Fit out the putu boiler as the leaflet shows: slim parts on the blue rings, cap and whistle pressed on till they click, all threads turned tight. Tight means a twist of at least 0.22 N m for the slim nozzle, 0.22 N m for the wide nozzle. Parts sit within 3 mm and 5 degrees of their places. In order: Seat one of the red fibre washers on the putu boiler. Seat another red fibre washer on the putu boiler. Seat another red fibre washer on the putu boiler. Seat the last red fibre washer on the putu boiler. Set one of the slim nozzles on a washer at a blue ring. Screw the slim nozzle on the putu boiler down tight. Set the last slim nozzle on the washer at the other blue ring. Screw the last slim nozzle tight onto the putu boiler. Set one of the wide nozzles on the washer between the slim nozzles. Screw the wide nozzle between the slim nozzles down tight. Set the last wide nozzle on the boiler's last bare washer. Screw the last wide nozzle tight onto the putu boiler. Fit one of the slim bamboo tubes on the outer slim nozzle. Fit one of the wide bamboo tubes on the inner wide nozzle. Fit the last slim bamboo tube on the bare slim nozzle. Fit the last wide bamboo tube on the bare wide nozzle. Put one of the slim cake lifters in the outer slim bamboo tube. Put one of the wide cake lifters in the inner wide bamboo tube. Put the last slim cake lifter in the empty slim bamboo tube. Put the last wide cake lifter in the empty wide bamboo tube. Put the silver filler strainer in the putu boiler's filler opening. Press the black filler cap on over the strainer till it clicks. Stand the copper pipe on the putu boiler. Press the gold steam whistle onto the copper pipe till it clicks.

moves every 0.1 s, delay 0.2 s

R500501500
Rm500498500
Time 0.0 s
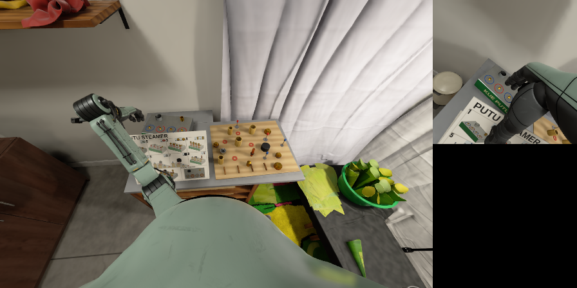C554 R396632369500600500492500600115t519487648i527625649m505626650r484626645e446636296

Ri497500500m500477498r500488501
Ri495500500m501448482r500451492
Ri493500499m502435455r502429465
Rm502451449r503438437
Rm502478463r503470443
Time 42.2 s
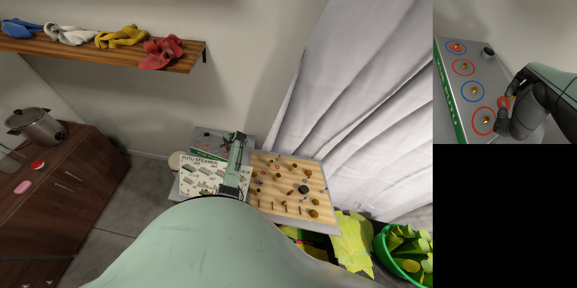C554 R514716407500600499471501596015t522532629i523579631m508554578r487551569e517652296

R457514509500491500500
R462514507500492500500
R469512506501493501500
R476510504501495501500
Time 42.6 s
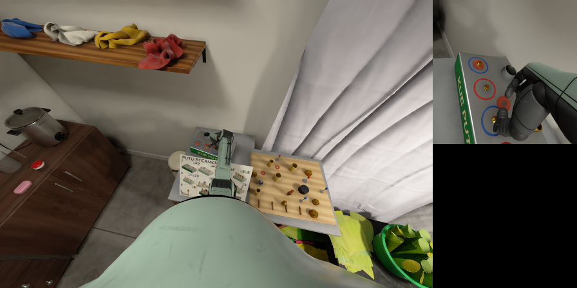C554 R496721410501600499459501591015t522532629i523579631m508554578r487551569e512650301

R483507503500497501500
R489505503500498501500
hold
R500502500500499500500
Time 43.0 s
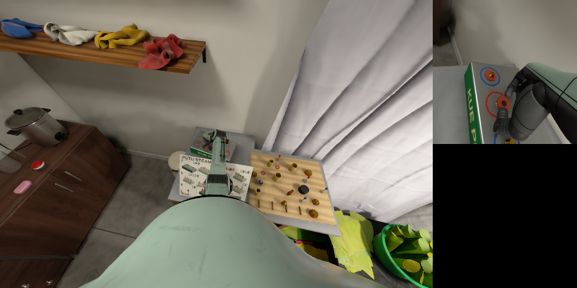C554 R486724412500600500453500588015t522532629i523579631m508554578r487551569e509647305

hold
hold
hold
R501502501
hold
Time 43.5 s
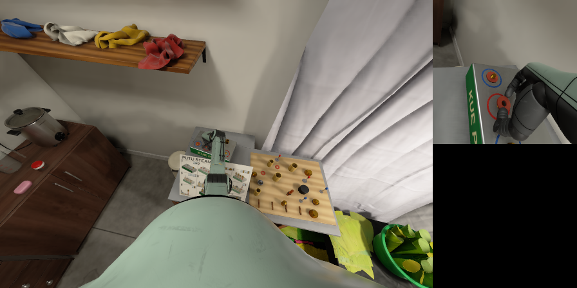C554 R485724412500600500452500588015t522532629i523579631m508554578r487551569e508647305

R500503501
R500504500
R501506500
R502507501
R502507501
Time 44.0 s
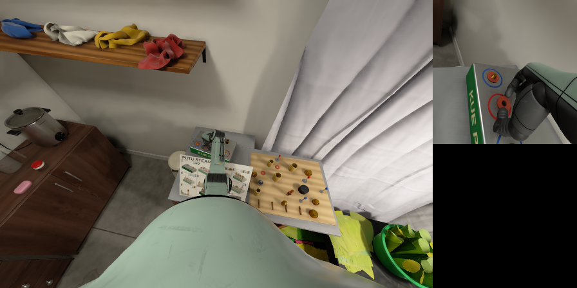C554 R485725412500600500452500588015t522532629i523579631m508554578r487551569e508646305

R501507500
R501508500
R501506501
hold
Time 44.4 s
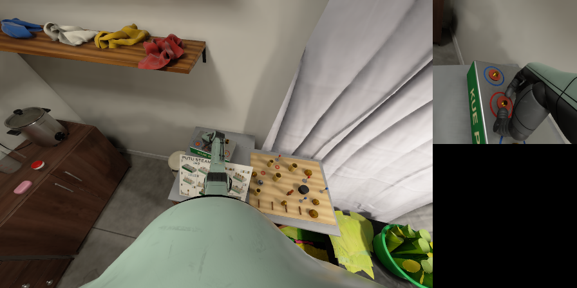C554 R485728412500600500452500588015t522532629i523579631m508554578r487551569e508645307

hold
R502502500500501500500t500502499i500497498
Rt500501500i500499500
R501502500500501500500t500499500i500501500
hold
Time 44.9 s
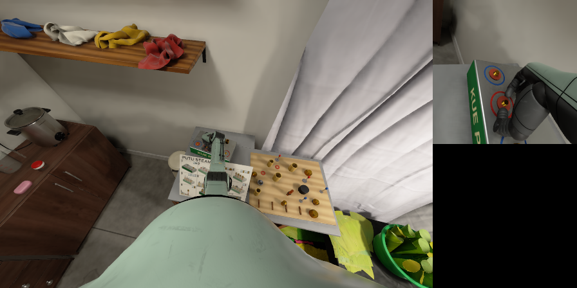C554 R485728412500600500453500588015t522532629i523579631m508554578r487551569e508646306

R501502501500502500500t500498500
R502501501t500496500i499504500m500499504r500499504
R502495500t500494500i499507500m500500507r500499506
R504488500t500494500i499508499m500499509r500498508
